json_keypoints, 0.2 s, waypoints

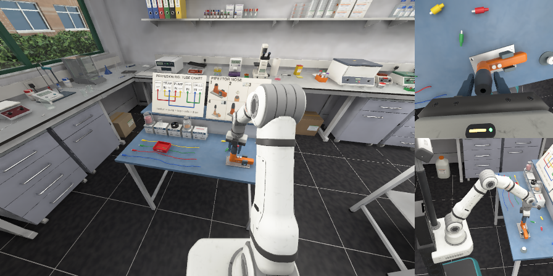R 600 -12 954, 0 0 -100, -37 -93 0, 45. Base. Head 0 40. Camera 9 150 1546, 77 0 -64, 0 -100 0
{"arm": {"points": [599.9, -12.1, 1074.1, 611.9, 18.6, 954.2, 587.7, -42.0, 954.0]}, "base": [0.0, 0.0, 0.000], "head": [0.001, 0.696]}

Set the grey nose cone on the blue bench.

{"arm": {"points": [599.9, -13.0, 1074.4, 624.1, 9.2, 954.4, 575.7, -34.5, 954.3]}}
